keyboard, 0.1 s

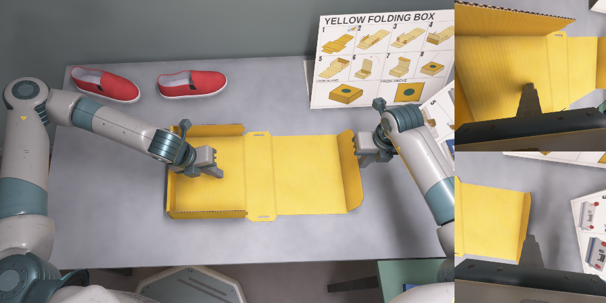R 359 995 367, -2 100 0, 100 2 1, 0. L -55 1063 361, 47 88 2, 88 -47 2, 0. Base. Camera 1080, -3 93 38, 100 3 0

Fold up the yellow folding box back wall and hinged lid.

R> a12 f5 j2
